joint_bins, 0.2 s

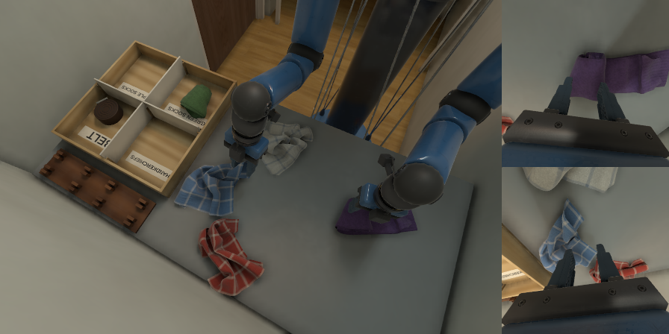R joints 9 -2 124 -1 -108 5, 442 -274 116, 24 -5 -97, 23 97 1, 39. L joints -23 5 108 3 -111 28, 433 55 70, 2 -7 -100, -7 100 -7, 44. Torso joints 656. Base. Camera 660 -139 731, -33 -17 -93, -36 93 -4

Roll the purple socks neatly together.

128 128 128 128 128 128 105 113 138 113 107 122 122 127 128 128 128 128
